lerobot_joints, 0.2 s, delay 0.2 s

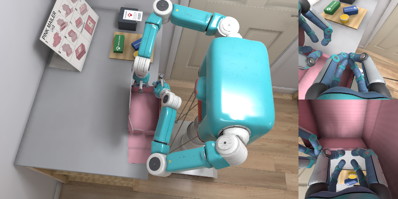R joints 85 35 -82 101 -93 86 -57, 415 -97 950, 1 -12 -99, 76 -65 8, 24, tips 0 -19 122, 19 0 121, 0 18 121, -19 0 121. L joints 50 21 -71 121 -156 62 -5, 331 -103 938, 34 -71 -61, -45 -70 56, 2, tips 0 9 123, 7 0 123, 0 -7 120, -5 0 120. Torso joints 482. Base. Camera 365 531 2115, 0 -42 -91, -99 -10 5
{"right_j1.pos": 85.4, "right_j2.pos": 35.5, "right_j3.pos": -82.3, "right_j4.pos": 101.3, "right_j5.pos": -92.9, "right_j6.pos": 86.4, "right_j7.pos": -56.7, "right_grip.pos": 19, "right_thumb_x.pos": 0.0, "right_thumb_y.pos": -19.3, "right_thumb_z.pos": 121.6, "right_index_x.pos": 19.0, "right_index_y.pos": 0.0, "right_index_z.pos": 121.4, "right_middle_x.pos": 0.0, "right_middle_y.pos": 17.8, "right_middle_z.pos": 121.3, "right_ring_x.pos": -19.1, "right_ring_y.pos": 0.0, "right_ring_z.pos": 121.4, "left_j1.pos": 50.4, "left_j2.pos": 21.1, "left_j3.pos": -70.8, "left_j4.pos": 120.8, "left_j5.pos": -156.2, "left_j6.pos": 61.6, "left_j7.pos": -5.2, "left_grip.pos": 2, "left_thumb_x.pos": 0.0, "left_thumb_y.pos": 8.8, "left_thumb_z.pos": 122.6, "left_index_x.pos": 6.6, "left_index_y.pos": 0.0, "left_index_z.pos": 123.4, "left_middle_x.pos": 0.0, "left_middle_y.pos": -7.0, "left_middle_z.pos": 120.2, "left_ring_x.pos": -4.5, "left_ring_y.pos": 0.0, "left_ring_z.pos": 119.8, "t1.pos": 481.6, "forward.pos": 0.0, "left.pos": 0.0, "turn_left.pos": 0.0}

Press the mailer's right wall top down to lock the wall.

{"right_j1.pos": 84.2, "right_j2.pos": 34.0, "right_j3.pos": -84.1, "right_j4.pos": 99.9, "right_j5.pos": -95.0, "right_j6.pos": 85.8, "right_j7.pos": -56.5, "right_grip.pos": 25, "right_thumb_x.pos": 0.0, "right_thumb_y.pos": -22.2, "right_thumb_z.pos": 123.3, "right_index_x.pos": 22.3, "right_index_y.pos": 0.0, "right_index_z.pos": 123.3, "right_middle_x.pos": 0.0, "right_middle_y.pos": 22.5, "right_middle_z.pos": 123.5, "right_ring_x.pos": -22.3, "right_ring_y.pos": 0.0, "right_ring_z.pos": 123.3, "left_j1.pos": 49.9, "left_j2.pos": 21.3, "left_j3.pos": -71.2, "left_j4.pos": 119.9, "left_j5.pos": -156.2, "left_j6.pos": 61.0, "left_j7.pos": -5.4, "left_grip.pos": 0, "left_thumb_x.pos": 0.0, "left_thumb_y.pos": 5.6, "left_thumb_z.pos": 121.1, "left_index_x.pos": 1.2, "left_index_y.pos": 0.0, "left_index_z.pos": 120.9, "left_middle_x.pos": 0.0, "left_middle_y.pos": -7.0, "left_middle_z.pos": 120.2, "left_ring_x.pos": -6.2, "left_ring_y.pos": 0.0, "left_ring_z.pos": 120.6, "t1.pos": 481.1, "forward.pos": 0.0, "left.pos": 0.0, "turn_left.pos": 0.0}
